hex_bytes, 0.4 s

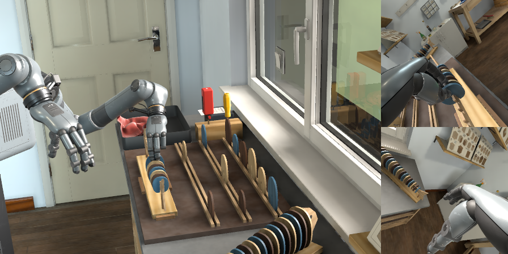R -303 519 1253, 0 100 0, 79 0 -61, 96, tips 17 -13 122, 29 106 123, 6 107 125, -18 107 121. L -163 776 1855, 0 99 -15, -8 15 98, 1, tips 17 -39 124, 24 -57 125, 6 -55 125, -14 -43 56. Base. Camera 1727, -2 34 94, 100 5 0

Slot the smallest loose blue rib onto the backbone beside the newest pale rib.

8008008008008008000008008008008008008008008008008008008007FD80A7E9800800800ED080084A7FC8027B67F88007C17FA800800800800800800
